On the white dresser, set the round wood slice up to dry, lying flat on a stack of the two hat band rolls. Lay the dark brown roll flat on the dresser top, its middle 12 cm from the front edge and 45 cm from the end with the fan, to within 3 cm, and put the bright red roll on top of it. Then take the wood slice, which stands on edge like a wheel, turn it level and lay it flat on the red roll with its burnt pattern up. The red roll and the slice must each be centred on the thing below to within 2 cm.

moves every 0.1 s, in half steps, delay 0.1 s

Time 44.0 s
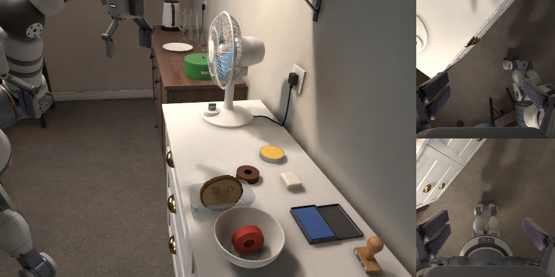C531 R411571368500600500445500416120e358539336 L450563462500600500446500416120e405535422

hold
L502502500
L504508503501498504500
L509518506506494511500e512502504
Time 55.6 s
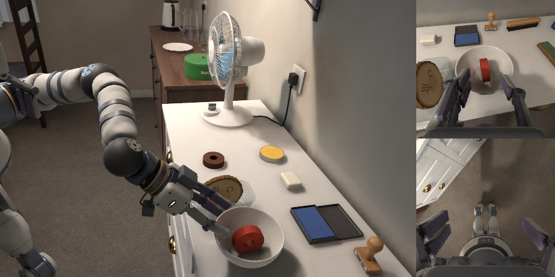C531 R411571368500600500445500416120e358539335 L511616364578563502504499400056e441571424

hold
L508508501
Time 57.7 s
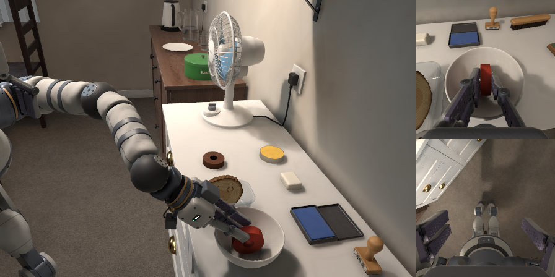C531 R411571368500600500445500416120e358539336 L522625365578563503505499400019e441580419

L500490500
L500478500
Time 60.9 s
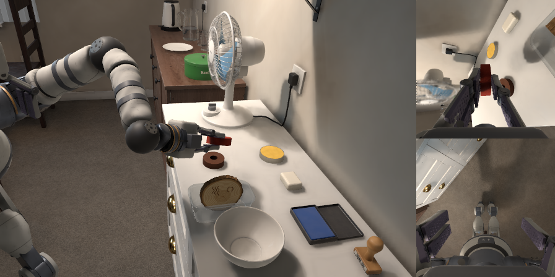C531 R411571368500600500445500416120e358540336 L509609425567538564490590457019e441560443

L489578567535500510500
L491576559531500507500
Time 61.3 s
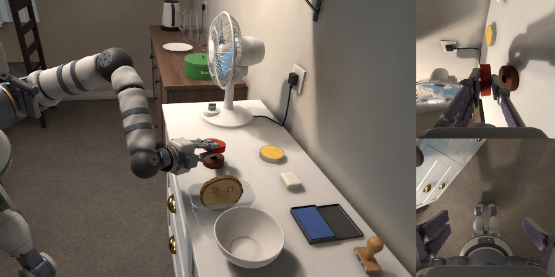C531 R411571368500600500445500416120e358540336 L507625438566525571486597479019e445567444

L499546506504500503500e509530491
L500530500e505520493
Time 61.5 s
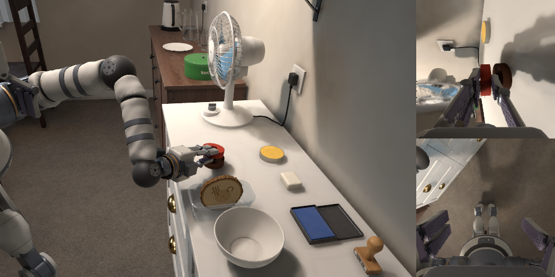C531 R411571368500600500445500416120e358539336 L507631439565524572485597481019e447571443

L500512498
hold
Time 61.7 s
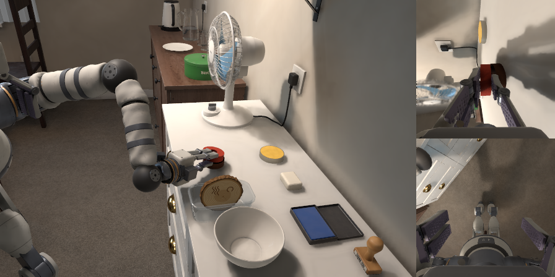C531 R411571368500600500445500416120e358539336 L507633439565524572485597482019e447573442

L498502500
hold
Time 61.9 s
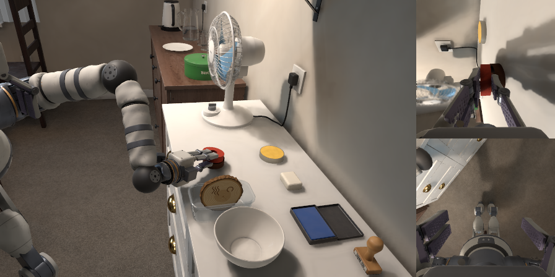C531 R411571368500600500445500416120e358540336 L507633439565523572485597482019e447574442

hold
L500502500498498502533
hold
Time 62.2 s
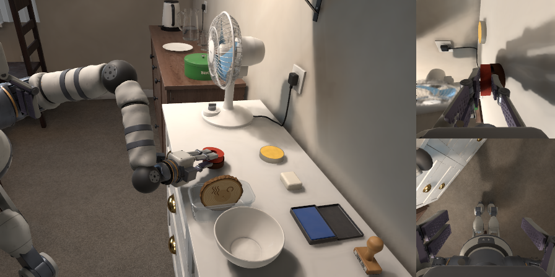C531 R411571368500600500445500416120e358540336 L507633439566523572485597482019e447574442

hold
hold
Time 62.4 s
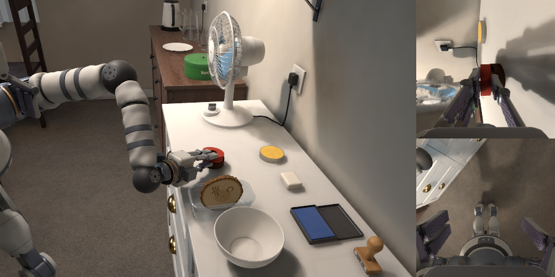C531 R411571368500600500445500416120e358540336 L507633439565524572485597482022e447574442

L500498500
hold
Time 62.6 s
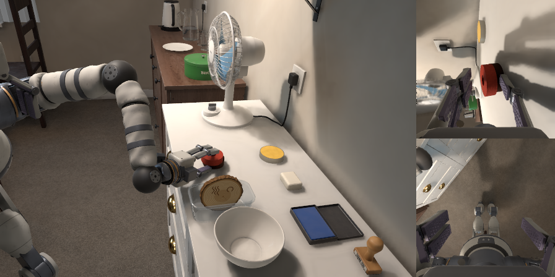C531 R411571368500600500445500416120e358540336 L507634439565524572485597481052e447574442

hold
hold
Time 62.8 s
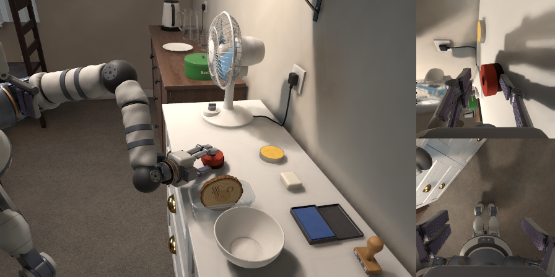C531 R411571368500600500445500416120e358540336 L507633439565524572484597481052e447574442

L490498488498500500500
L480494474496500499500e491486478
L474480457485496496500e485472477
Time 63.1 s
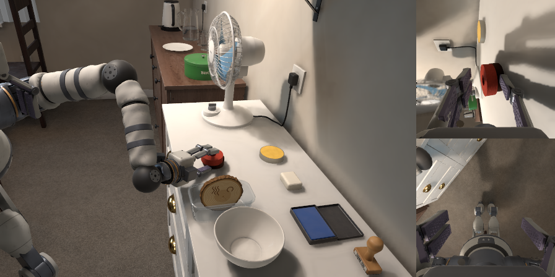C531 R411571368500600500445500416120e358540336 L506633438565525572484597481052e447573442

L474466449473494494500e484464487
L478460450464492494500
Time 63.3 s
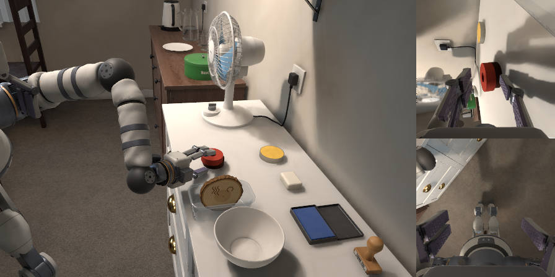C531 R411571368500600500445500416120e358539336 L504632434565527571486596477052e446571439

L485458455462492494500
L490456460461490494500
